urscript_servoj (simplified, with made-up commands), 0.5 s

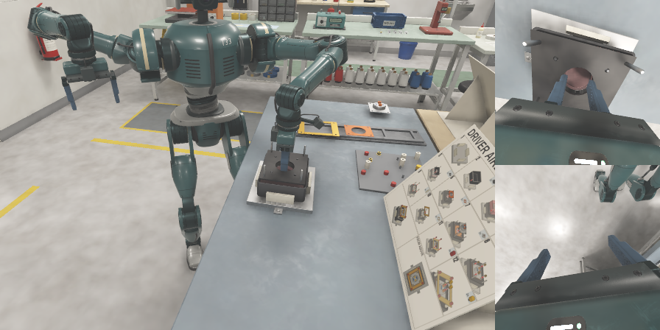R joints 41 115 -20 132 -60 94 -161, 250 -379 235, 0 0 -100, -18 98 0, 110. L joints 100 29 -107 85 -80 79 115, 519 135 87, 0 1 -100, 87 -49 0, 38. Torso joints 381. Base. Camera 1232 -205 604, -79 25 -56, 29 96 1
right: servoj([0.7070, 2.0097, -0.3491, 2.3018, -1.0547, 1.6381, -2.8039])
right: rq_move(0)
left: servoj([1.7505, 0.4986, -1.8737, 1.4802, -1.3986, 1.3749, 2.0022])
left: rq_move(167)
set_torso([0.381])
set_base([0.000, 0.000, 0.0000])

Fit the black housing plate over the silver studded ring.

left: servoj([1.7386, 0.4973, -1.8780, 1.4786, -1.4071, 1.3636, 2.0107])
left: rq_move(160)
set_base([0.000, 0.000, -0.0001])
